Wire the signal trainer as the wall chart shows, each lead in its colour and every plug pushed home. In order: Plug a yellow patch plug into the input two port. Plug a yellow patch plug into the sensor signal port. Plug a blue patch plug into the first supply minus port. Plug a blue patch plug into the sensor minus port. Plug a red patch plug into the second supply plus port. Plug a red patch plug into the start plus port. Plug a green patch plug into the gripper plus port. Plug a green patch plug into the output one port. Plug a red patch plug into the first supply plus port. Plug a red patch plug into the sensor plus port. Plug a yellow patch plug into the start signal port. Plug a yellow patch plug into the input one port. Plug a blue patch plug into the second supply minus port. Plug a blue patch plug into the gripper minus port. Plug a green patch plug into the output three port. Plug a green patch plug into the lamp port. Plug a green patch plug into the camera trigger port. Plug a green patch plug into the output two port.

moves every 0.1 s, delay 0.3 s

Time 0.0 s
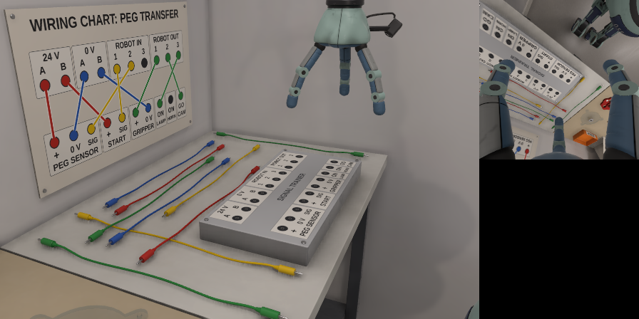C521 R545540437501600500466500406142t500418647i571541647m429541647e590450370

hold
B503497500
B510490500
B519482500
B524478500
B523478500
B517484499
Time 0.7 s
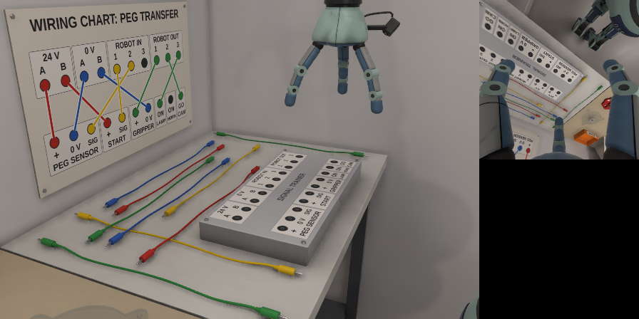C521 R544540440500600500466500406142t500418647i571541647m429541647e589450372

B508493499
hold
hold
hold
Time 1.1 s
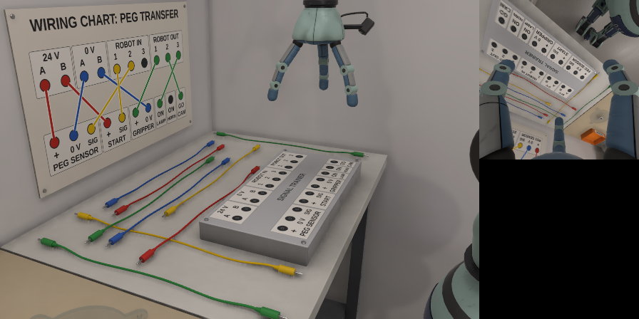C521 R537540453501600499465500406142t500418647i571541647m429541647e583450383

hold
hold
hold
hold
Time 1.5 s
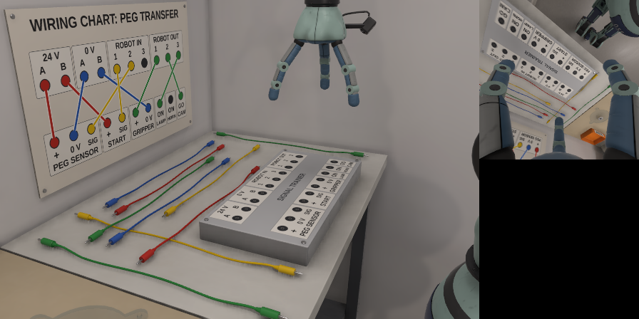C521 R538540451501600500465500406142t500418647i571541647m429541647e583450384

hold
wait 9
R493495503500501500500t500504500i496498500m504498500
R484490506499504500500t500511500i491495500m509495500
R472493510497516501500t500512500i490494500m510494500
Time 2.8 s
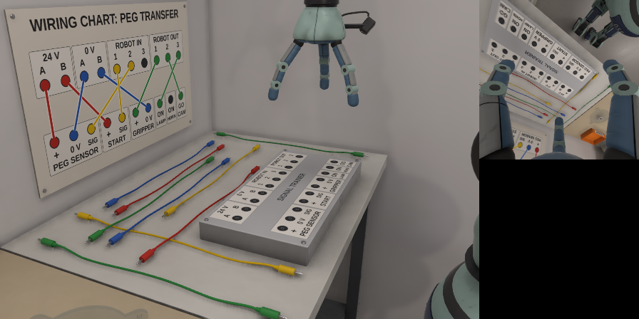C521 R538540452501600500465500406142t500418647i571541647m429541647e583450384

R463497514495529503500t500510500i491495500m509495500
R459500517493536502500t500507500i491495500m509495500
R458501517492537502500t500505500i491495500m509495500
R459501516492536501500t500505500i491495500m509495500
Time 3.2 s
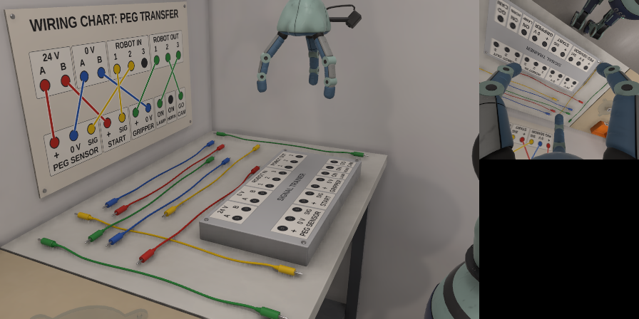C521 R526537456499600496444496417122t500431647i560535647m440535647e577452391

R459501516491536500500t500506500i491495500m509495500
R459502516491536499500t500507500i491495500m509495500
R458503517491536499500t500508500i491494500m509494500
R458504516490536498500t500508499i490494498m510494498
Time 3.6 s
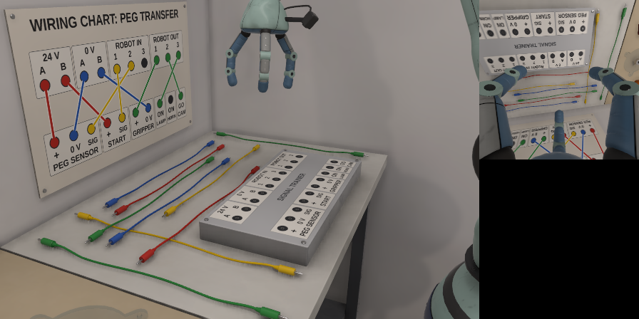C521 R508537462494599486409488461102t500438647i550529647m450529647e565458406

R460506515490536497500t500508499i490494494m510494494
R461513512490535496500t500508500i489494490m511494490
R462520508489535495500t500509500i489494488m511494488
R467527504488535494500t500512493i490494491m510494491
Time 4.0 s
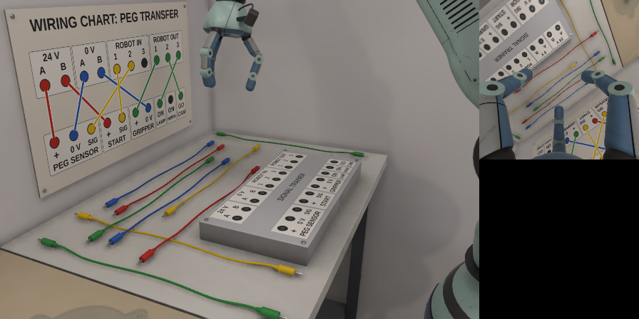C521 R489539469488597477402492517076t500448646i538522645m462522645e553469419

R472534500488536493500t500512490i491495495m509495495
R479539494488535493500t500512487i491495498m509495498
R486541491487534492500t500511492i495497500m505497500
R491542489487534491500t500508496i496497500m504497500
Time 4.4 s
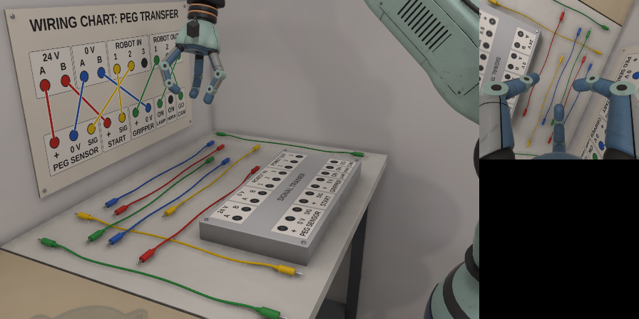C521 R474550471484593468424509565048t500462641i525514633m475514633e544481429

R492543488487534490500t500507499i496498500m504498500
R493543488486533489500t500506500
R493543488485533488500t500507500
R493543488485532488500
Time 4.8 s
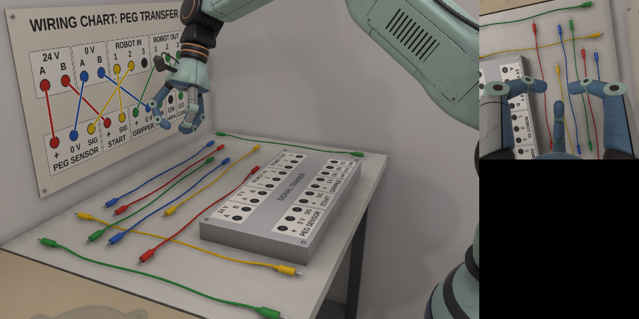C521 R469566467479590461462529588032t500472633i519511633m481511633e541486431

R493542488486531487500t500500499i499499499
R494538489488526489500t500502498i496497498m504497498
R495533490490520491500t500500499i500499500m500499500
R497524493494512495500t500503499i497498499m503498498
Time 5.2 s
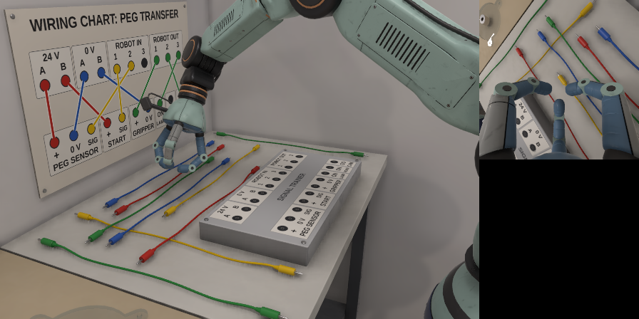C521 R466585461474584453515551585023t500479633i516510633m484510633e537493434

R498516495t500501501i502501501m498501501
R498508497
R499504499
hold
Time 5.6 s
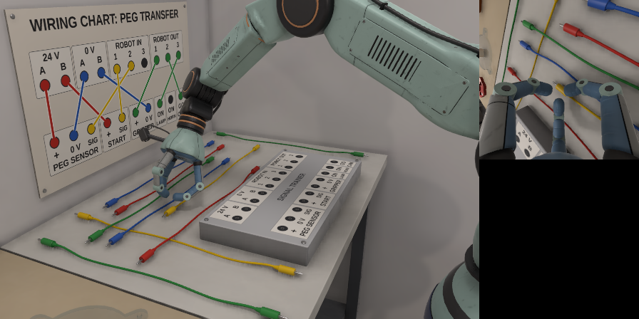C521 R464598457471582450541558571018t500481632i514508632m486508631e533501436

hold
hold
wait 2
R503503498
R506507497
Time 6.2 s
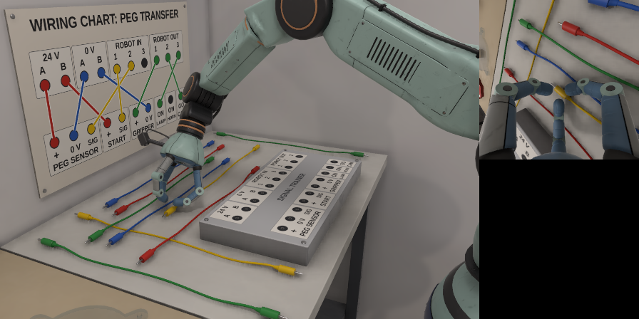C521 R464599456471582450541558571022t500481632i516509632m484509633e533501436

R505509498
R502509500
R500508500
R500506500
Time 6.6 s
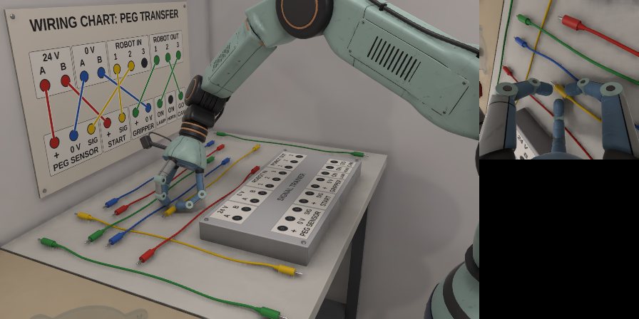C521 R465601456471582450541558571022t500481632i516509632m484509633e533501436

R500505499i501502501m500501500
R499505499t500505500i496500501m504499500
Ri496500501
Rt500505500i496500501m504500501
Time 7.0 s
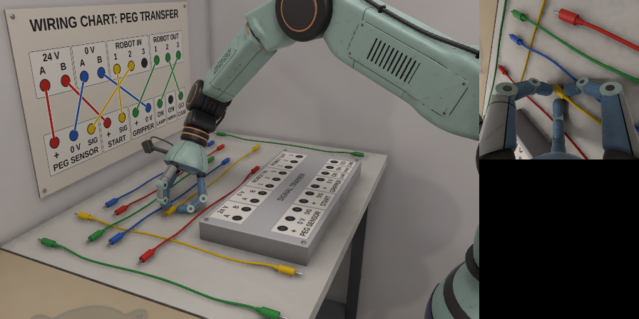C521 R465603456471582450541557571020t500481632i516507632m484507632e533502437

Rt500504500i495500501m505500501
Rt500501500i495500500
Rt500503499i496500498m504500498
Rt500504498i495499497m506499497
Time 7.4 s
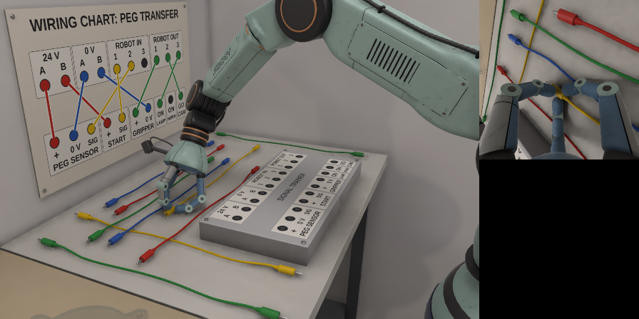C521 R465604456471582451541557571012t500486633i513505632m487505632e532502437

R500500498i494499496m506499496
R500494499t500504498i493498496m507498496
R501487502t500504498m508497495
R503481505500500500500i492497495
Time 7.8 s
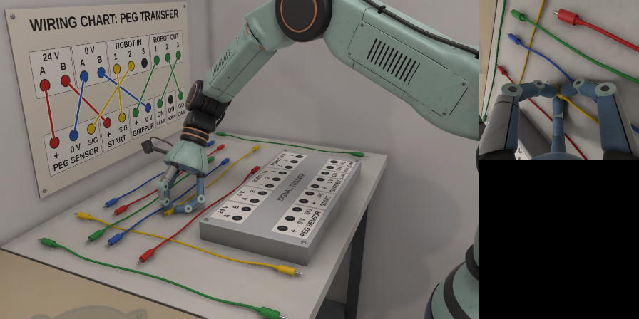C521 R465603456471582450541557571009t500488631i512505632m488505633e533502437

R504478506t500503498i491497494m509496494
R503478505i490497494m510496494
R502486503t500503499i489496493m511496493
R500495501t500503499m512496492
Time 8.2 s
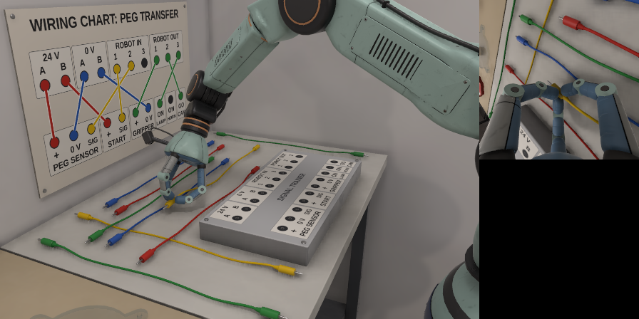C521 R466596457471582450541557571007t500491630i512505632m488505633e535498436

Ri488496492m512496491
hold
Ri488496491
R500498500501500499500t500501501i489496492m512496492
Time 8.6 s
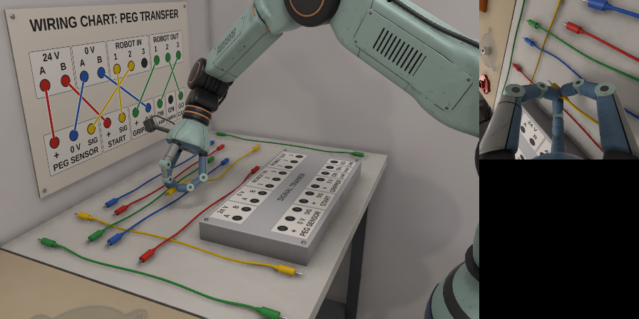C521 R467592458471582450541557571006t500493629i512505633m488505633e536496435

R501489500503501497500t500500501i490497493m511497493
R503478500507503494500t500499501m510497493
R513472503513506487500t500499502i491498494m509498494
R525471506519508480500t500499502
R534479509523509477500
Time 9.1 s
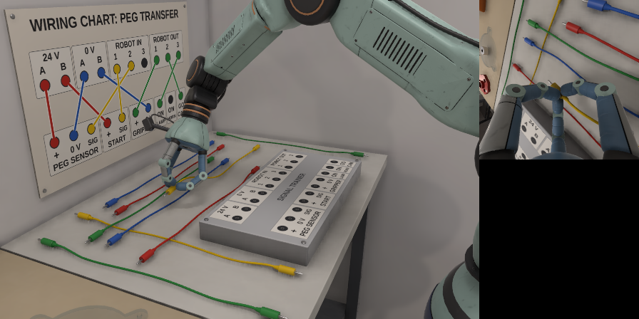C521 R467591458473583452542555572006t500493629i512504633m488505633e536495434

R540488511524510477500i491499495
R543494513524510476500m508498495
R542498513523510476500i492499495
R543501513524510476500m508499495
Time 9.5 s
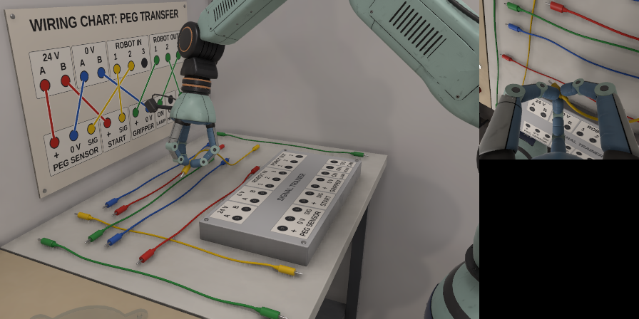C521 R477580462492597478560522576007t500492630i512504633m488505633e540481424

R543502513524509476500
R543504513524509476500
R542506513524510476500m507498495
R537509512520508480500
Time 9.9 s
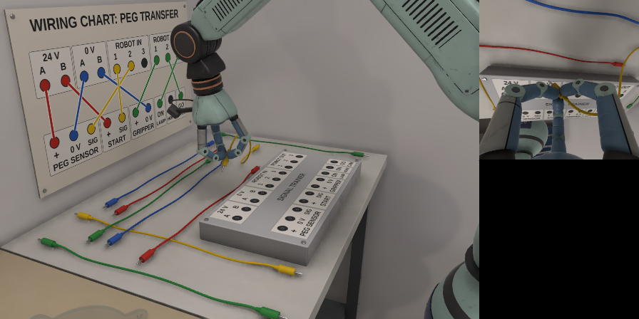C521 R497579468525596512571474565007t500491631i512504633m488505633e541475416

R530512511514505486500
R520514507508503492500m507498496
R510514502i492500495
R504509500t500500499
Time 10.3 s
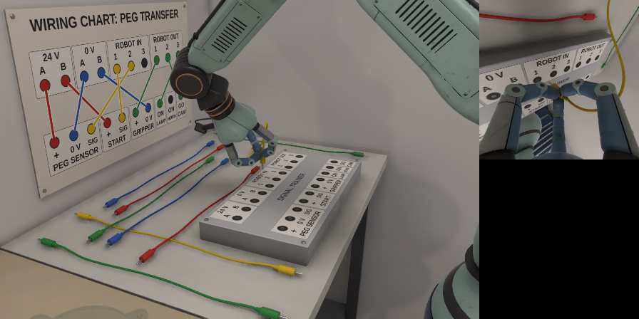C521 R516580475556575535563434540007t500491631i512504633m488505632e537479415

R501505500500500499500
hold
Rm507498496
hold
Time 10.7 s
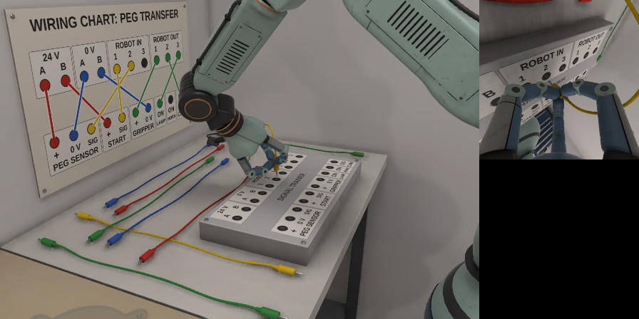C521 R521585477562569539560427534007t500491630i512504633m488505633e534483418

hold
hold
hold
R502501501502500503500
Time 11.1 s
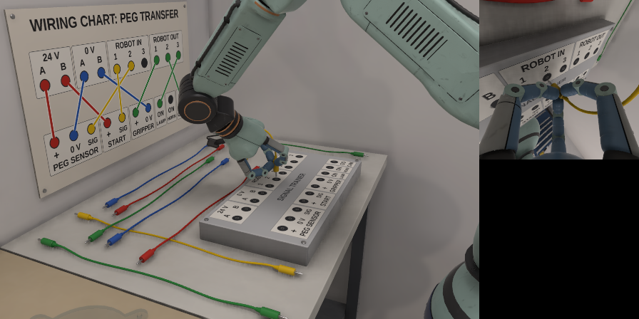C521 R521586477562568539559427534007t500491630i512504633m488505633e534483418

R503502502504500505500
R502503501
R500504500501500501500
R499504500
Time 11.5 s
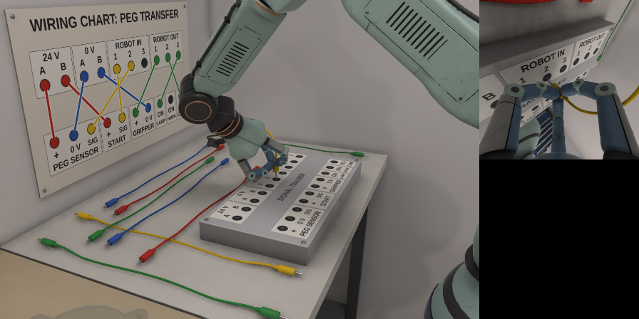C521 R522586477561569540560428533007t500491630i512504633m488505633e534482417

R500504500500500501500
R501503500499500502500
R500502501497500504500
R499503501497500506500
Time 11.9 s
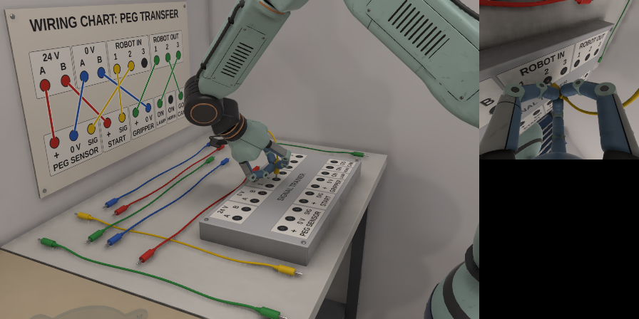C521 R522587478559569542563429531007t500491630i512504633m488505633e535482417

R500504500497500506500i493499496
Rm507497495
R500500500500500500500
hold
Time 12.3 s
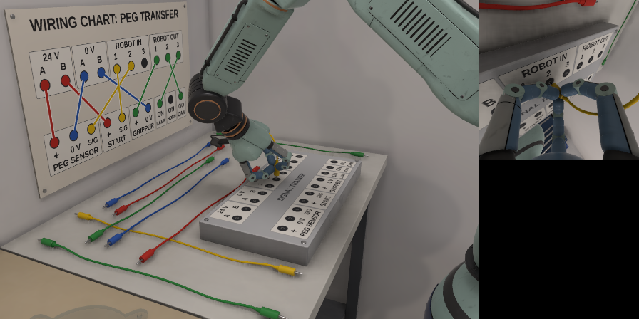C521 R522589478555574539567433533007t500491630i512505632m488506633e536480418

hold
hold
hold
R499500500
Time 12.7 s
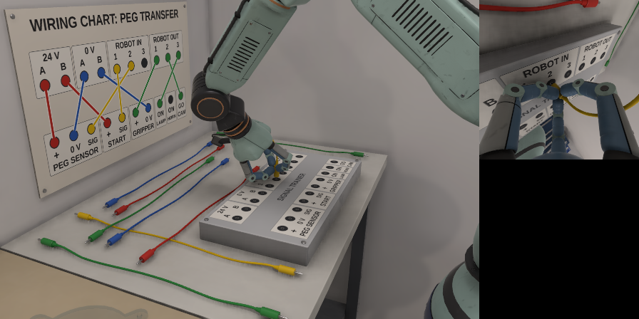C521 R522589478553575539568435534007t500491630i512504632m488505633e537480418

R499501499499500500500
hold
hold
hold
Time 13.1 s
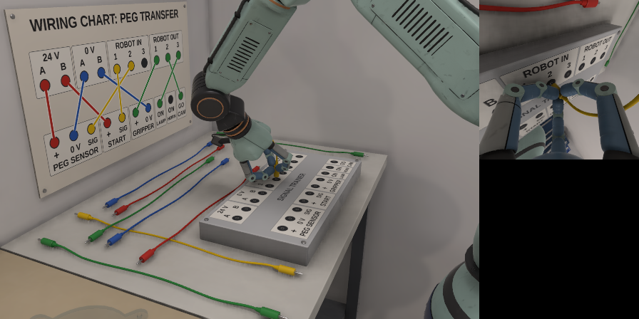C521 R522589478553575539568435534007t500491630i512504632m488505633e537480418

hold
hold
R501500501496501506500i494499497m506498496
R502500502492501511500t500497501i497501498m503500497
